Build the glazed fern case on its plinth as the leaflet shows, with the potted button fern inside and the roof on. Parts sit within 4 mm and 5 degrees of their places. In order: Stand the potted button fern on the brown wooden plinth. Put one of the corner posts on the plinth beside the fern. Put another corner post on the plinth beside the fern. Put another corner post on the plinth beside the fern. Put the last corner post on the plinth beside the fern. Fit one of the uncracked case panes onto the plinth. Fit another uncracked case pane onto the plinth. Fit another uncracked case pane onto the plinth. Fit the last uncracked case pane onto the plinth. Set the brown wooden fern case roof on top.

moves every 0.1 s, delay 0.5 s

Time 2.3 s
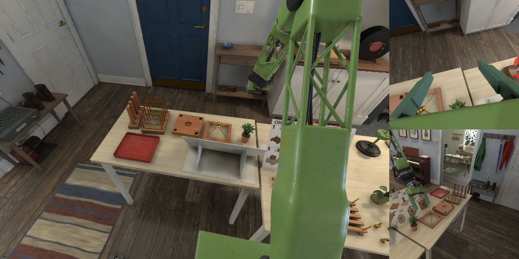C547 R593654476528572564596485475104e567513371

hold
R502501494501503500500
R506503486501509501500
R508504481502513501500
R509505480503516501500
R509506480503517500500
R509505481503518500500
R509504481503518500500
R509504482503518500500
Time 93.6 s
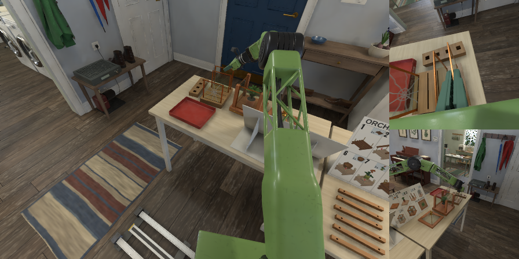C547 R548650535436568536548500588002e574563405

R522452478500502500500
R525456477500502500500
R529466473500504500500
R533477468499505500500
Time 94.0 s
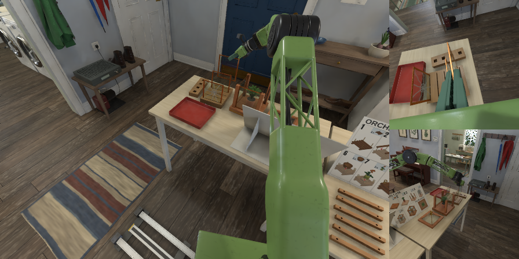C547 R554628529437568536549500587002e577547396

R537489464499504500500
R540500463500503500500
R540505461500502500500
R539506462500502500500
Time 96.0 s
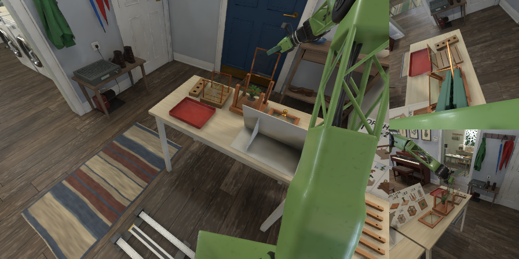C547 R598610497441568543559500581002e597521371

hold
hold
R500514500
R500530500
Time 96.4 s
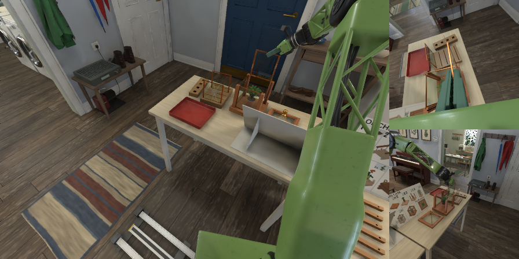C547 R598614497441568543559500581002e598522372

R500542500
R500545499
R500546500
R501548500
R500542500
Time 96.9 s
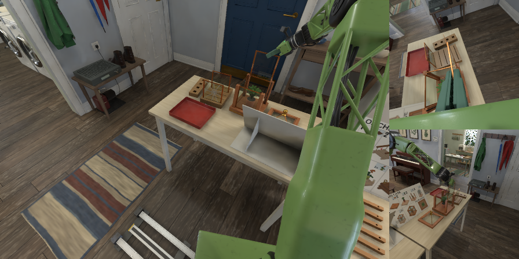C547 R598617498441568543559500581002e599525374

R500535499
R500525500
R501517500
R500508500
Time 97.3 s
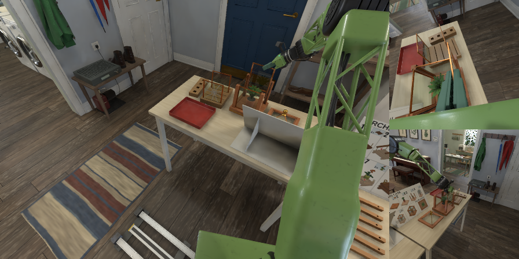C547 R598637497441568543559500581002e601533380

R500502500
hold
hold
R500501500500500500510
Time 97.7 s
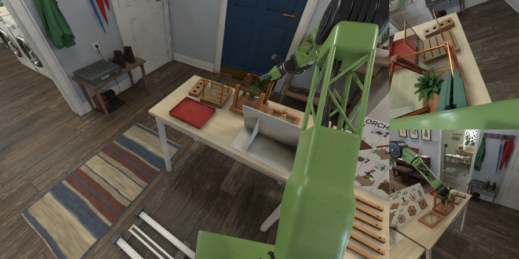C547 R598651497441568543559500581002e602539384

hold
hold
hold
R500490500
